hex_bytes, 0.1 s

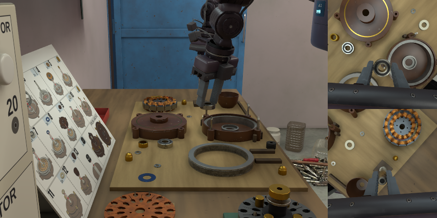R 128 247 1226, -19 97 -18, -70 0 71, 16. L 113 253 899, -16 97 20, 80 0 61, 38. Base. Camera 1214, 0 29 96, 100 0 0

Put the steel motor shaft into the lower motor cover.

7FC8017FF800800800EB37F0907836800800800BDC800800800
